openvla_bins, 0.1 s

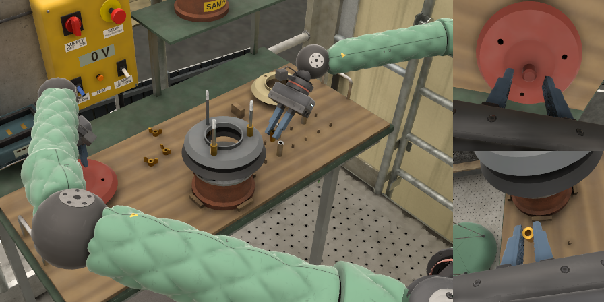R 121 -49 1443, -49 87 4, -75 -44 49, 15. L -377 37 1376, -1 75 66, -77 41 -48, 44. Base. Camera 1043, 1 -75 -66

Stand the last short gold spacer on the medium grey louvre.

122 115 117 128 116 119 0 128 128 128 128 128 128 102 128 128 128
